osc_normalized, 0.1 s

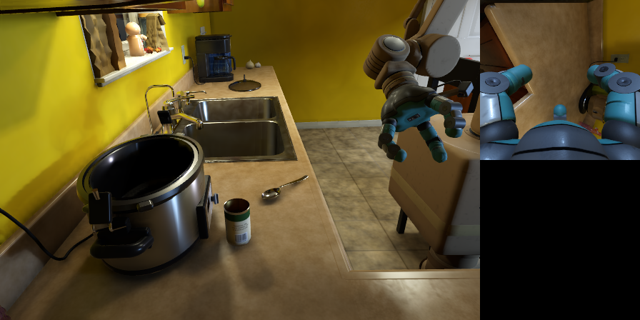R 287 -340 222, 82 11 -56, 47 -69 55, 79, tips 0 -50 119, 43 25 119, -43 25 119. Camera 794 -643 446, -90 -5 -43, -3 100 -5

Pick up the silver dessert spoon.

[-0.079, -0.061, -0.046, -0.149, 0.063, 0.049, -0.28, 0.000, 0.000, 0.000, 0.000, 0.000, 0.000, 0.000, 0.000, 0.000]
